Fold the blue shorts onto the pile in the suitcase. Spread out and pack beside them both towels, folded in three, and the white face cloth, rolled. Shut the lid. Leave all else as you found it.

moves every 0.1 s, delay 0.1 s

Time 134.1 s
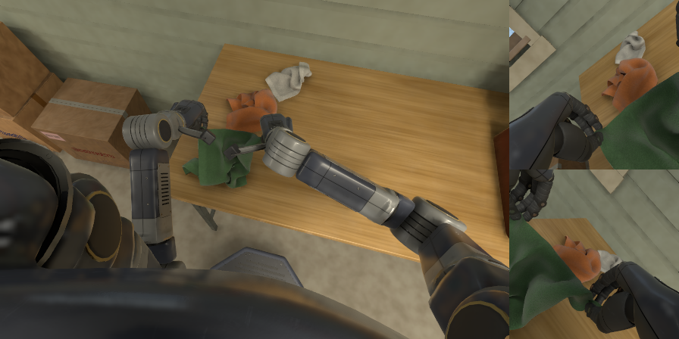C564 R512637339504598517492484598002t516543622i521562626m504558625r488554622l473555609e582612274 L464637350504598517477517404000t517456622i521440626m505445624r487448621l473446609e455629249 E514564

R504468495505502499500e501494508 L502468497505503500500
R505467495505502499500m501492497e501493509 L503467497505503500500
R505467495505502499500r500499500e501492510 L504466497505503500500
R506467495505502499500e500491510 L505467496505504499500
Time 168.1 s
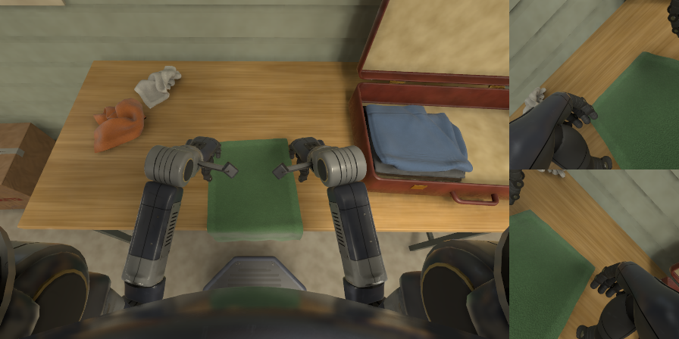C563 R532646327500600500483500599059t515510625i521584625m504584625r487585622l472587610e555629235 L473646328500600500482500402060t515491624i521416625m504416625r487416622l473413610e447629236 E500563

L500500500
R499501501 L499502501
R496503503 L499504501500499500500
R493506504500499500500r500499500 L499507501m500501500
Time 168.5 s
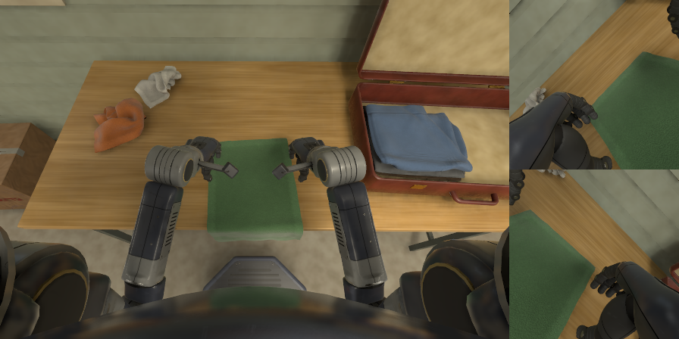C563 R531646328500600500483500599059t515510625i521584625m504584625r487585622l472587610e555629235 L473646328500600500482500402060t515491624i521416625m504416625r487416622l473413610e447629236 E500563

R492509505 L499510501500498500500
R492511507500499500500i500499500m500499500 L499512502t500499500l500501500
R491512508500498500500 L499514503500498500500
R491513507t500502500i500498500r500499500l500498500 L498515503500497500500i500501500m500501500r500501500
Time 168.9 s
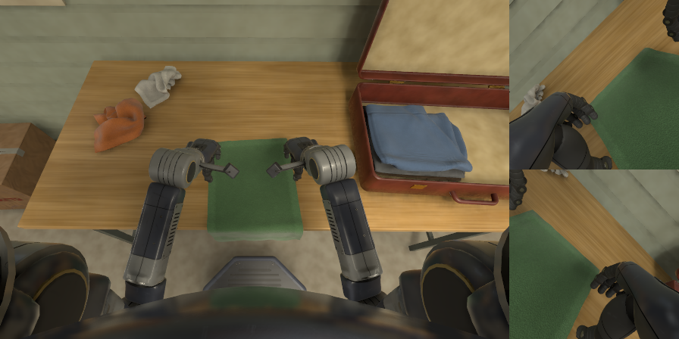C563 R528650331500600500482500598059t515510625i521584625m504584625r487584622l472587610e555629237 L472650329500600500485500401059t515491624i521416625m504416625r487416622l473414610e447629235 E500563

R492515506501499500500t501507500i500496500m500498500 L498515502500497500500t500499500
R494516505501498500500t500502500i500499500m500499500 L499516501500497500500t500496500i500502500l499501500
R496516503t500499500i500501500 L500516501501497500500t500499500i500501500
R497516501500499501500 L500516500501498500500
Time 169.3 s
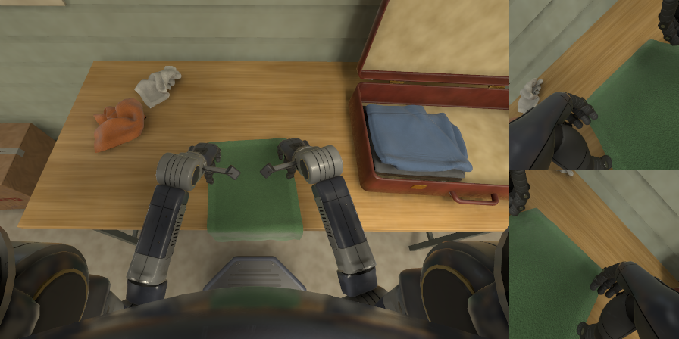C563 R525657334501600500479500598053t515514625i521581625m504582625r487583622l472585610e555629239 L472658331500600500490500401056t515488624i521418625m504417625r487416622l473415610e447628233 E500563

R499516500500499501500 L500515499500499500500
R500515499 L500514499500499500500
R500514499 L500513500
R500512499 L500511499
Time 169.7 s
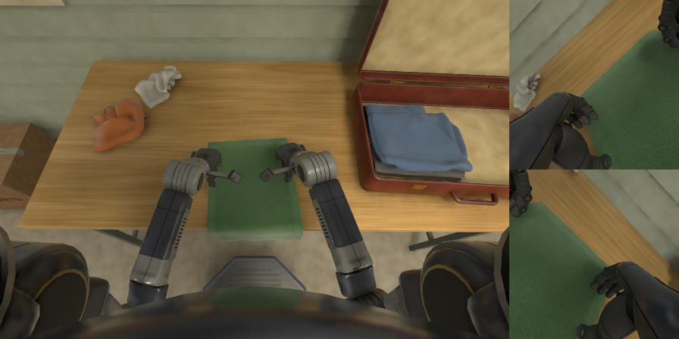C563 R524664334500600500478500597056t515511625i521582625m504582625r487583622l472585610e555629237 L472664331500600500491500400056t515489624i521418625m504417625r487416622l472415610e447628232 E500563

R500511499 L500509499
R500507499 L500506499
hold
R501500499
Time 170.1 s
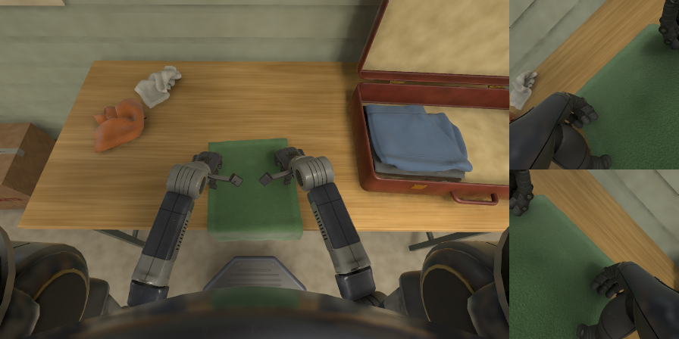C563 R524668334500600500478500597056t515511625i521582625m504582625r487583622l472585610e555629236 L472668331500600500491500400056t515489624i521418625m504417625r487416622l472415610e447628231 E500563

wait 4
R500499499 L500499499
hold
hold
R500499499
hold
hold
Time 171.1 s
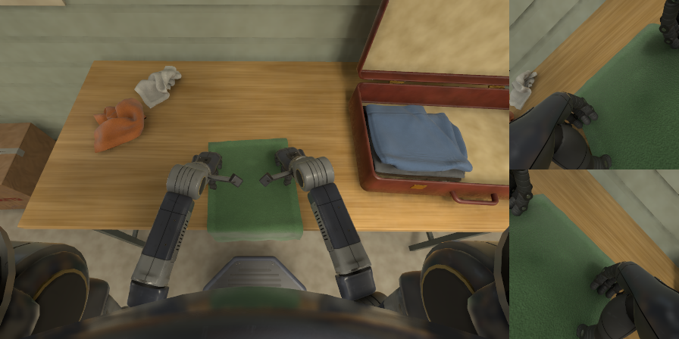C563 R524668334500600500478500597056t515511625i521582625m504582625r487583622l472585610e555629236 L472668331500600500491500400056t515489624i521418625m504417625r487416622l472415610e447628231 E500563

hold
L500500499
R500500500
L500501499
R500500499 L500501499
R500500499 L500501500
R500500502 L500501503
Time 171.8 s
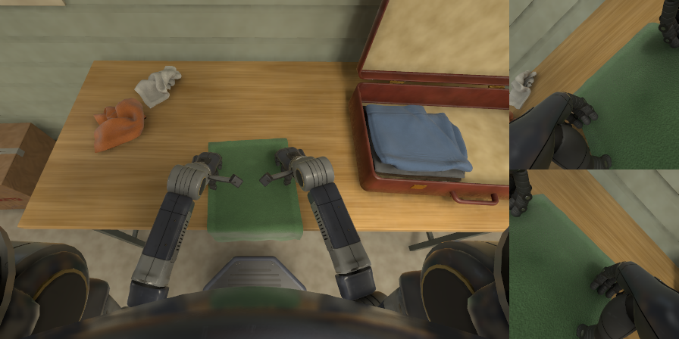C563 R524668334500600500478500597056t515511625i521582625m504582625r487583622l472585610e555629236 L472669331500600500491500400056t515489624i521418625m504417625r487416622l472415610e447628231 E500563

R500500506 L500500507
R500500510 L500500510
R500500511500501500500 L500500512500501500500
R500500512 L500500513
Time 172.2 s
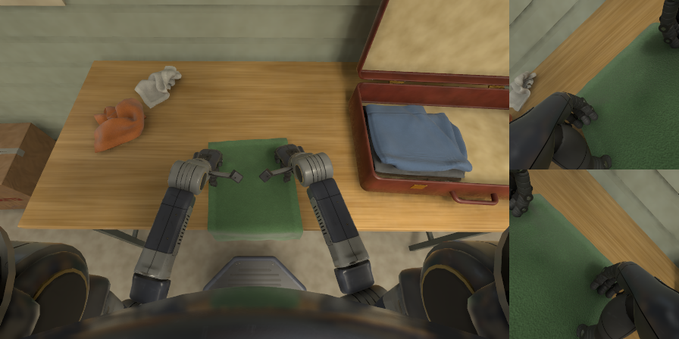C563 R524669338500600500478500598056t515511625i521582625m504582625r487583622l472585610e555629239 L472669334500600500491500400056t515489624i521418625m504418625r487416622l472415610e447629234 E500563

R500500513 L500500515500501500500
R500500515500501500500 L500500516
R500500516 L499500517500501500500
R500500517500501500500m501501500 L500500519
